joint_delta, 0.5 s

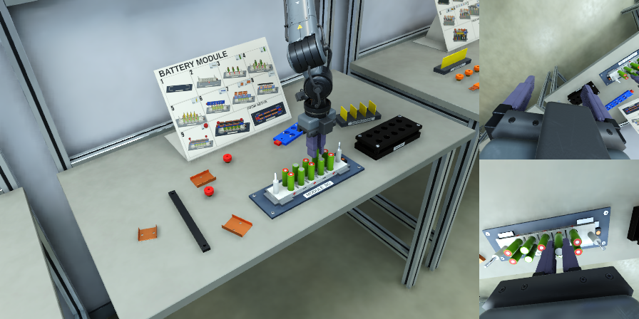R joints 17 68 -61 91 -48 -22 47, 300 -447 93, 0 1 -100, -78 62 0, 17. L joints 115 -8 -125 114 -46 9 -152, 318 -39 348, 0 0 -100, 0 -100 0, 94. Torso joints 710. Base. Camera 1215 -317 747, -75 -30 -59, -31 95 -8

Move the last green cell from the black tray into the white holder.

R500490498481505508489483 B500500500
